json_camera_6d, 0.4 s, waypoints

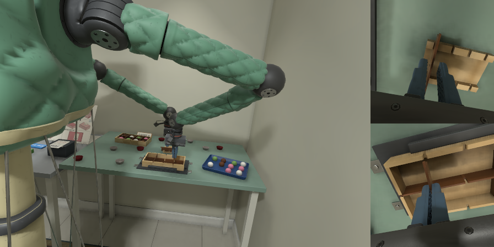R -61 181 1133, -8 93 36, -99 -10 4, 2. L -118 137 1334, -9 96 25, 7 -25 97, 16. Base. Camera 541, 9 -96 -26
{"right": {"position": [-0.061, 0.181, 1.133], "rotation": [-0.076, 0.351, -0.933, -0.994, -0.103, 0.042], "gripper": 0.002}, "left": {"position": [-0.118, 0.137, 1.334], "rotation": [-0.993, -0.105, 0.044, 0.069, -0.246, 0.967], "gripper": 0.016}, "base": [0.000, 0.000, 0.000]}

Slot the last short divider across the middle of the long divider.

{"right": {"position": [-0.062, 0.195, 1.133], "rotation": [-0.075, 0.351, -0.933, -0.994, -0.102, 0.042], "gripper": 0.000}, "left": {"position": [-0.120, 0.160, 1.341], "rotation": [-0.993, -0.105, 0.043, 0.068, -0.244, 0.967], "gripper": 0.000}, "base": [0.000, 0.000, 0.000]}
